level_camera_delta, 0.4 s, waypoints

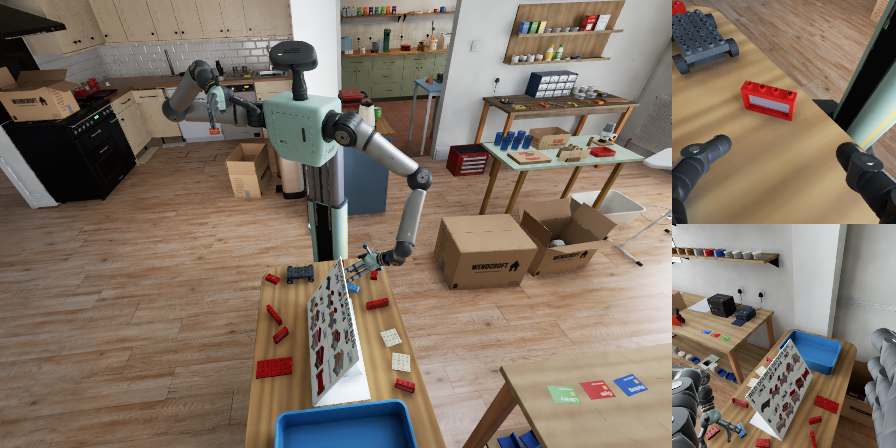R -339 313 1003, 56 29 -77, -81 -1 -59, 126, tips 0 -75 145, 23 74 147, 0 74 147, -23 74 147. L 64 1022 1024, -72 56 42, 53 3 85, 82, tips 0 51 145, 23 -102 129, 0 -49 146, -23 -102 129. Base. Camera 1883, -2 61 79, 100 3 0

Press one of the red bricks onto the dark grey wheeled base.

R500500500500500500500 L596505471498461500501t500500500i500500500m500500500 B500500500
